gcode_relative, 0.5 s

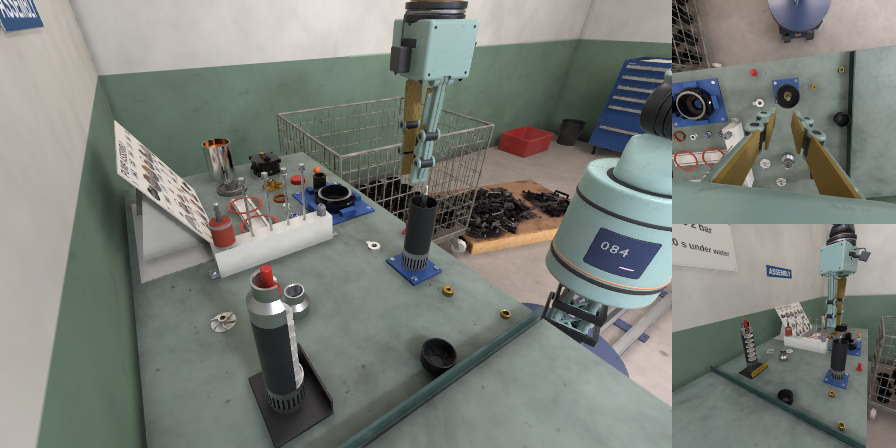R 577 -411 262, 0 0 -100, 56 83 0, 31. Base. Camera 1116 -163 508, -64 -53 -55, -63 78 -1

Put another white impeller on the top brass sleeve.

G91 G1 X77.0 Y-70.0 Z-41.8 A0.2 B-0.1 C0.5 S31.0
